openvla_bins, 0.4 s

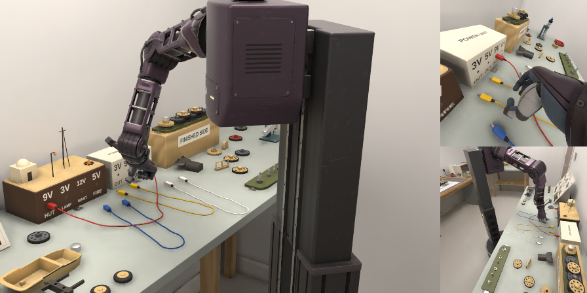R -252 102 1577, -34 80 50, 55 -26 79, 10, tips 14 23 90, 14 55 92, 6 37 62, -8 34 55, -18 33 50. Base. Camera 664, 2 -95 -32

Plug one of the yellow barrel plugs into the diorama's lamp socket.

128 130 128 128 128 128 30 128 128 128 128 128 128 128 128 128 128 128 128 128 128 128 128 128 128
